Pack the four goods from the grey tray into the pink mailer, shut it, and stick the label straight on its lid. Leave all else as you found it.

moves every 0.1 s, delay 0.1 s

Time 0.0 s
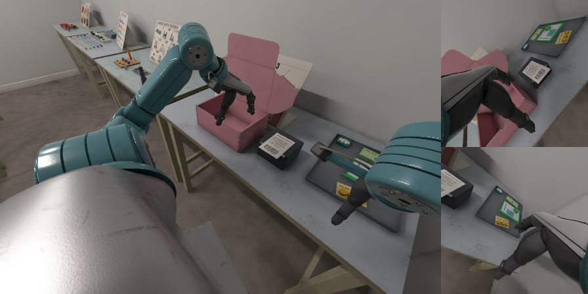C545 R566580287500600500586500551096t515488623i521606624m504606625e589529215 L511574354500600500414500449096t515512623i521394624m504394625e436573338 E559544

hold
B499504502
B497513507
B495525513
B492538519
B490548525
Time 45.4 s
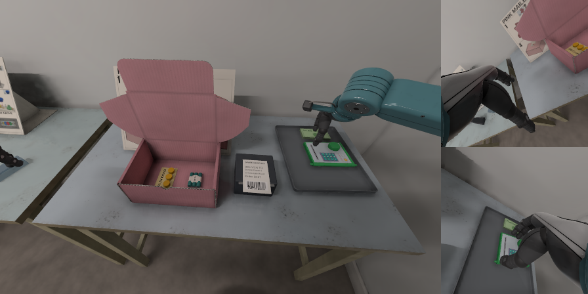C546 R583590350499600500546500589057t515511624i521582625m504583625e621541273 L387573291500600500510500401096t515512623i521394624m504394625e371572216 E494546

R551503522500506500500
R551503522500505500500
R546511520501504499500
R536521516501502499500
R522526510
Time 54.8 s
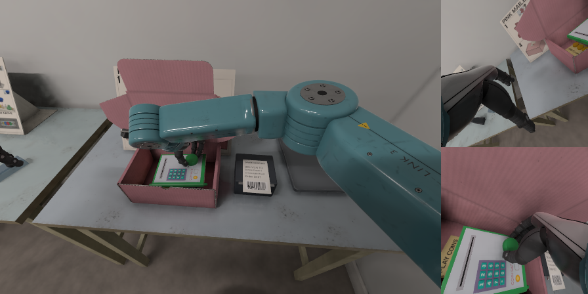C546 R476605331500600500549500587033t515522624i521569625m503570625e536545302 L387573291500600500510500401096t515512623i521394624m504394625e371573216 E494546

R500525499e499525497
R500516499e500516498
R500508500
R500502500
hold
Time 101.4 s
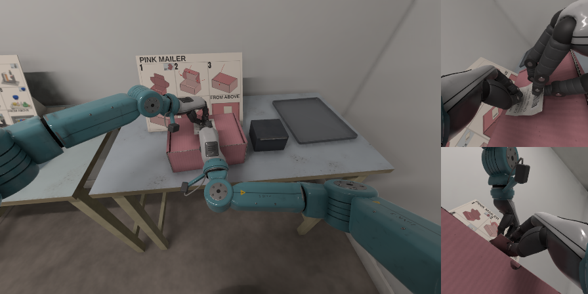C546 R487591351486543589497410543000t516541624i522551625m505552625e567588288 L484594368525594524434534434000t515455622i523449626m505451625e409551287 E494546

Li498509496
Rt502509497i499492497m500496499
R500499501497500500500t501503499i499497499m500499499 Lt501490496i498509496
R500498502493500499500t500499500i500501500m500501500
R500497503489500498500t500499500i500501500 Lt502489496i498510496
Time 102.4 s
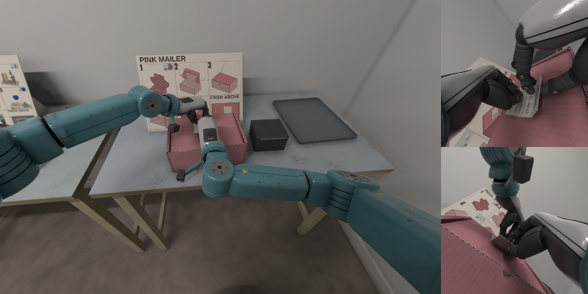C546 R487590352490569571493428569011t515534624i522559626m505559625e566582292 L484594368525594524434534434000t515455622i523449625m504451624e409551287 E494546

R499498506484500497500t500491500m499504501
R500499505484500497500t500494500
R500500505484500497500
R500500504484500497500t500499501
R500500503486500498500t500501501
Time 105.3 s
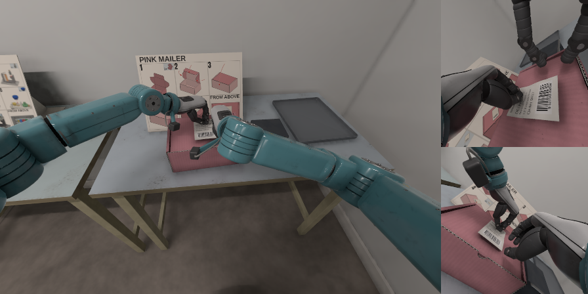C546 R504583345492588547485452586018t515530625i522564626m504563626e578576294 L484594369525594524434535434000t515454622i523449626m504451624e411552287 E494546

R542490497507497501500e549494483 L502507488
R542490499507497502500e548493479 L502507483
R542490501507497502500e548490476 L502507481
R542491503507497501500 L503507481
R541491504506497501500 L503507481
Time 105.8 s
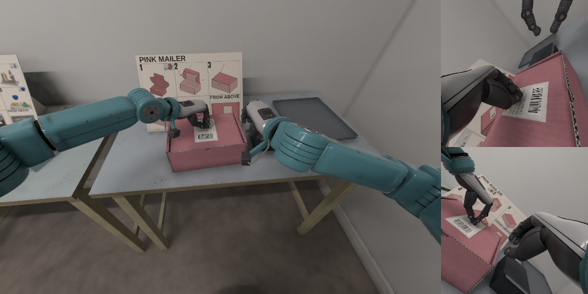C546 R523578345487581557482442579018t515530625i522564626m504563626e604571282 L485594362525594525434535434000t514454622i523449626m504451625e405551285 E494546

R538492505506497501500 L503507481
R529495505505498501500 L502507481
R518497503503498501500 L502506481
R508499502501499500500 L502506484
L502506487
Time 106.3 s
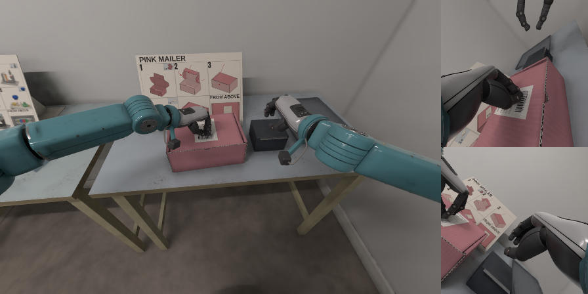C546 R536575347483577562480436574018t515530625i522564626m504563626e617566271 L487594353525594525434535434000t514454622i523449626m504450625e401552282 E494546

L501506492
hold
R500500500
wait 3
Rt500495500i499505500m500505500 L500499498t502494498i498507497m500501499e499495500
Rt500490500i499510500m500511500 L499492498t501511502i499493500m500488501e498490500
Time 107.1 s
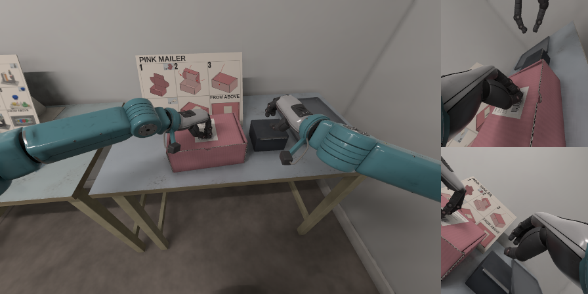C546 R536575347484577562480436574020t515529625i521565626m504564626e617566271 L487594351525594524433534434000t515454622i523449626m504450625e400552282 E494546

Rt500485500i500515500m500515500 L494479496t501529503i499474501m500469503
Rt500483500i500516500m500516500 L488468493t501533502i499469500m500468501
L477464489t500526500i499475499
L468466486m500491498
L460472484
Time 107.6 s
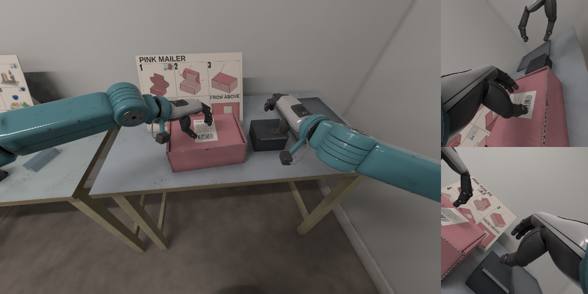C546 R536575347484577562480436574058t515510625i521583626m504583626e617566271 L480581348524594524434534434055t515488625i521418626m504417626e392543277 E494546

L455478484i500499500
L452484484e468490466
L453487484
L462490487
L473494491
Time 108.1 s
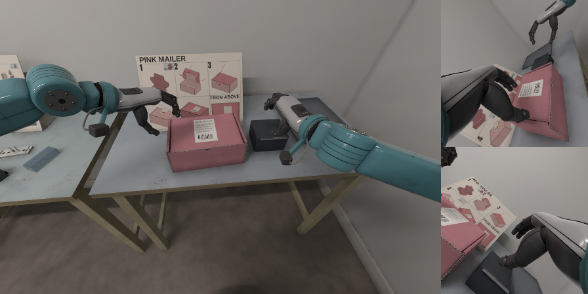C546 R536575347484577562480436574060t515509625i521584626m504584626e617566271 L457571339525594524434534434060t515491624i521416625m504416625e377540261 E494546

L486497496
L495499499
L499500500
hold
L500501501t500496500i500503500m500503500
L503502504t500494500i500505500m500505500
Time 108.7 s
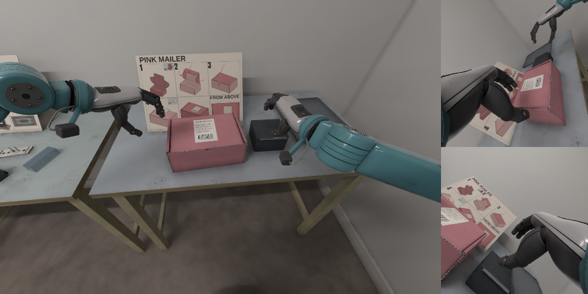C546 R536575347484577562480436574060t515509625i521584626m504584626e617566271 L451570338524594524433534434059t515490624i521416625m504416625e375540258 E494546

L507503508t500494500i500505500m500505500
L512505513t500495500i500505500m500505500
L515507516t500496500i500505500m500505500
L516508518t500496500i500505500m500505500
L516508518t500496500i500505500m500505500
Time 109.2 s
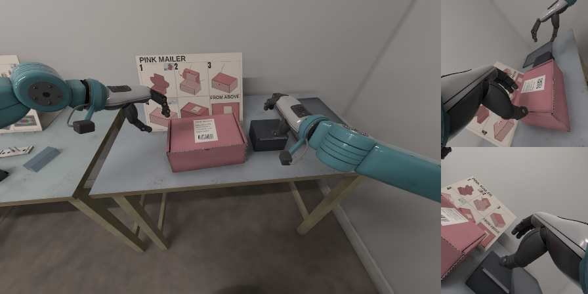C546 R536575347484577562480436574060t515509625i521584626m504584626e617566271 L457573343524594523433534434044t515483624i521424625m504424625e380541265 E494546

L516508518i500505500m500505500
L516508518t500496500i500505500m500505500
L516508518t500496500i500505500m500505500e516500517
L517508518t500496500i500505500m500505500
L517507519501500500500t500496500i500505500m500505500
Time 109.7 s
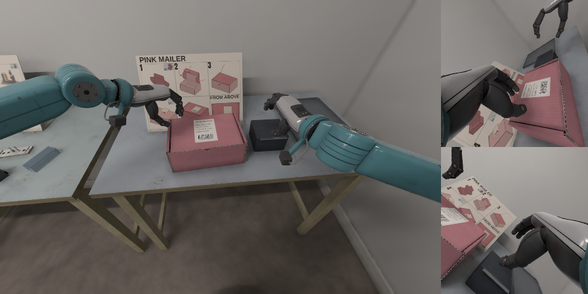C546 R536575347484577562480436574060t515509625i521584626m504584626e617566271 L465576353524594523433534434031t515478624i521432625m504431625e389542275 E494546

L516508518t500496500i500505500m500505500
L516508518t500496500i500505500m500505500
L516508518t500496500i500505500m500505500
L517509517t500496500i500505500m500505500
L516510517t499496500i500505500m500505500
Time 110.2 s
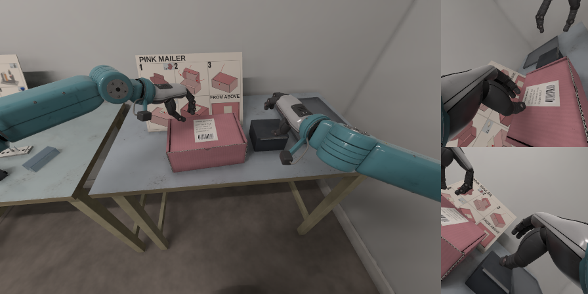C546 R536575347484577562480436574060t515509625i521584626m504584626e617566271 L475581363524594523433534434016t516471624i521440625m504440625e400545282 E494546

L516510517t499495500i500505500m500505500
L515511516t500495500i500505500m500505500
L513514514501499501500t500495500i500506500m500505500
L510516511t500495500i500505500m500505500
L506516506t500495500
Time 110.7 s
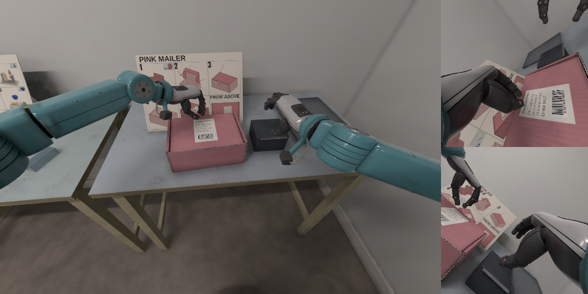C546 R536575347484577562480436574060t515509625i521584626m504584626e617566271 L482588371523594524433534434002t515464624i521448626m504448625e411549287 E494546

L503515503t500495500
L501513501t500495500
L500512500t500499499i500502499
L499509500t500495498i500505498m500502499
L499510500t501491496i499508496m500504498e501502500
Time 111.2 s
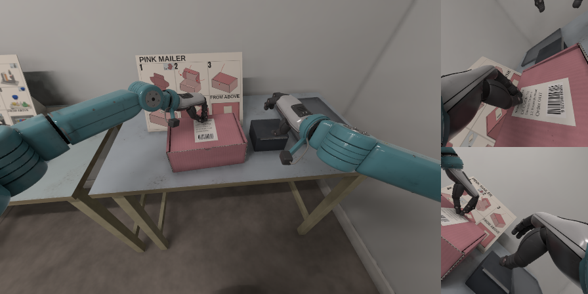C546 R536575347484577562480436574060t515509625i521584626m504584626e617566272 L483593372524594525434534434000t515459623i521449626m504450625e412552288 E494546

L500509501t502486495i499511495m500505497e501501500
Le501502500
hold
Lt501490496i498510496
Li498510496
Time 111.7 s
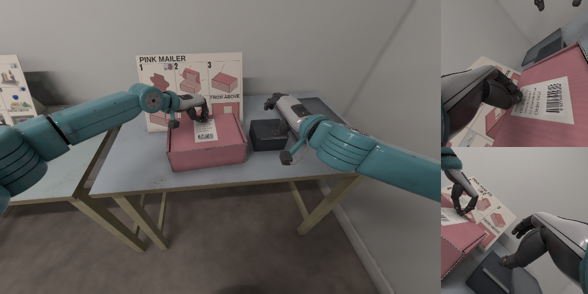C546 R536575347484577562480436574060t515509625i521584626m504584626e617566272 L483593372524594525434535434000t515455622i522448626m504451624e412552288 E494546

hold
Lt501491496i499510496
Lt501492495
L500506500i499509497
L500500500t500503499i500498500m500494501
L498491499t499523503i502479503m500482503
L491478494t499536503i502468502m500465503
L482467487t499532501i500472500m500473500
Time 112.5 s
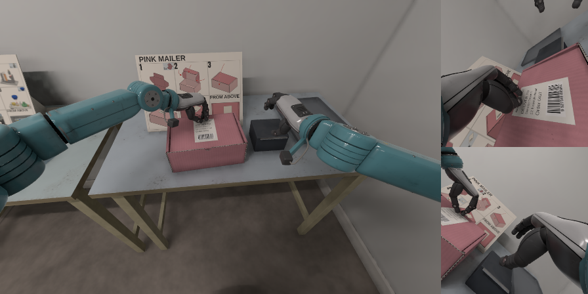C546 R536575347484577562480436574060t515509625i521584626m504584626e617566271 L481589371523594525433534433028t514475624i524430628m504433627e410549287 E494546

L473466478t500518500i498483498m500483499e465480484
L467470470i498493498m500494498e458481477
L463476464t501501500i499498499e456486471
L462482461e457491466
L462484459e460493463
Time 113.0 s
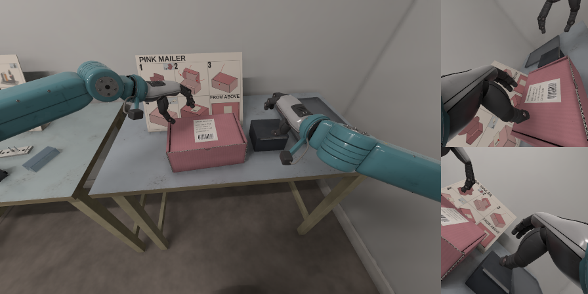C546 R536575347484577562480436574060t515509625i521584626m504584626e617566271 L464575355523594525434534433062t515492624i522415626m504416625e389541274 E494546

L464487460e464496462
L470489467t500499500i499501499e472496466
L478493476
L489496487
L496499495
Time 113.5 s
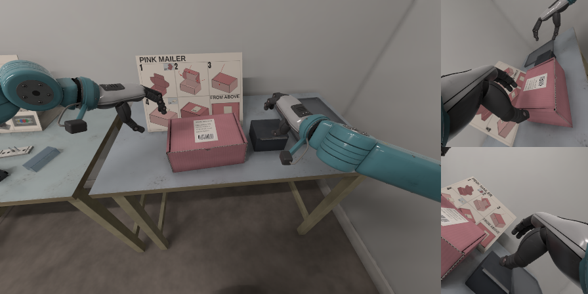C546 R536575347484577562480436574060t515509625i521584626m504584626e617566271 L451570341523594525434534434060t515491624i521416625m504416625e376540259 E494546

hold
hold
hold
hold
hold
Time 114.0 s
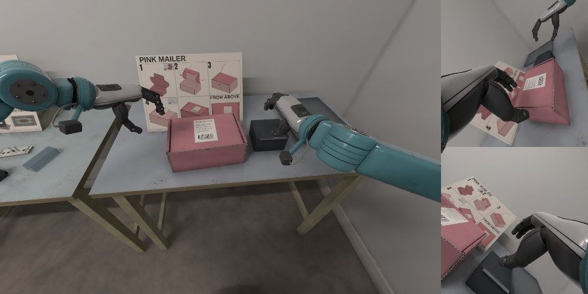C546 R536575347484577562480436574060t515509625i521584626m504584626e617566271 L451570340524594525433534433060t515491624i521416625m504416625e376540259 E494546

hold
hold
hold
hold
hold
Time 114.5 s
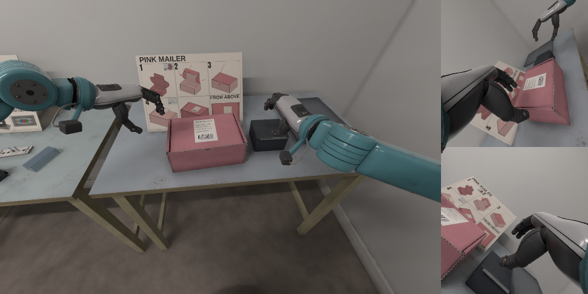C546 R536575347484577562480436574060t515509625i521584626m504584626e617566271 L451570340523594524433534433060t515491624i521416625m504416625e376540259 E494546

done
